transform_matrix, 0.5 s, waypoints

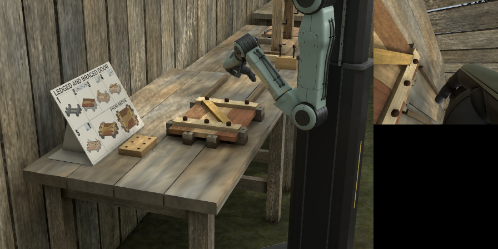R -92 -372 208, -71 6 -70, -10 -100 1, 46, tips 19 11 149, 19 100 150, 8 53 89, -13 49 80. Base. Camera 1823 847 870, -73 -58 -36, -62 79 -1
matrix: 0.695 -0.097 -0.713 -0.092 -0.073 -0.995 0.064 -0.372 -0.715 0.007 -0.699 0.208; gripper: 0.046; thumb: 0.019 0.011 0.149; index: 0.019 0.100 0.150; middle: 0.008 0.053 0.089; ring: -0.013 0.049 0.080
base: 0.000 0.000 0.000

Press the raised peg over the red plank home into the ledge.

matrix: 0.692 -0.088 -0.717 -0.152 -0.062 -0.996 0.063 -0.382 -0.720 0.001 -0.694 0.225; index: 0.019 0.101 0.150; middle: 0.008 0.052 0.089; ring: -0.013 0.048 0.079
